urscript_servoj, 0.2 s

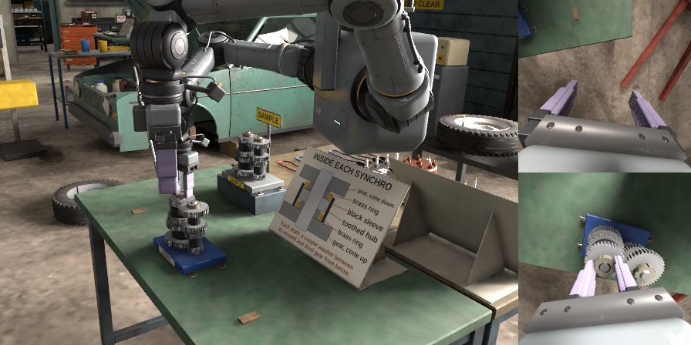R joints 98 44 -113 112 -72 -1 112, 437 -225 185, 0 0 -100, -70 71 0, 37. L joints 144 40 -139 95 -78 38 131, 500 343 446, 0 0 -100, 0 100 0, 94. Torso joints 553. Base. Camera 529 1131 732, -22 -92 -34, -97 22 1
servoj([1.7110, 0.7611, -1.9691, 1.9469, -1.2579, -0.0132, 1.9565]) # right
rq_move(156) # right
servoj([2.5100, 0.6912, -2.4262, 1.6538, -1.3679, 0.6571, 2.2944]) # left
rq_move(0) # left
set_torso([0.553])
set_base([0.000, 0.000, 0.0000])

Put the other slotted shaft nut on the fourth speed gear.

servoj([1.6674, 0.7697, -1.9125, 1.9390, -1.2927, -0.0297, 2.3907]) # right
rq_move(183) # right
servoj([2.5108, 0.6913, -2.4269, 1.6533, -1.3688, 0.6572, 2.2930]) # left
set_base([0.000, 0.000, 0.0001])
